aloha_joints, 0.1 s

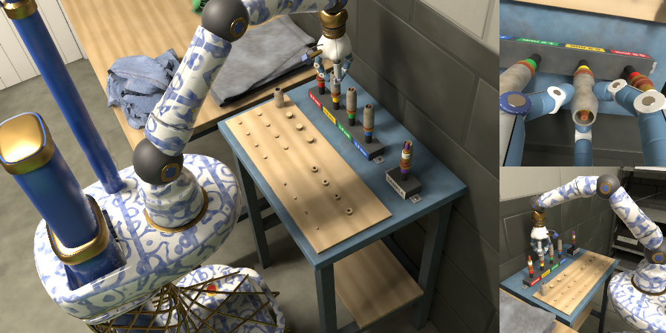R joints -12 39 2 75 -1 65 -53, 595 130 131, 0 0 -100, 38 92 0, 20, tips 0 -17 146, 17 9 146, -15 9 145. Torso joints 498. Base. Camera 1 -877 1101, 19 65 -74, 89 -43 -14
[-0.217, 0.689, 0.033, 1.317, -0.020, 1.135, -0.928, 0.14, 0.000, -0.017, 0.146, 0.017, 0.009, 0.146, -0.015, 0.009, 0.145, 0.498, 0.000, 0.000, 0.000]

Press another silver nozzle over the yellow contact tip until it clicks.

[-0.217, 0.705, 0.034, 1.328, -0.022, 1.110, -0.927, 0.04, 0.000, 0.005, 0.134, -0.010, -0.008, 0.127, 0.010, -0.006, 0.129, 0.498, 0.000, 0.000, 0.000]
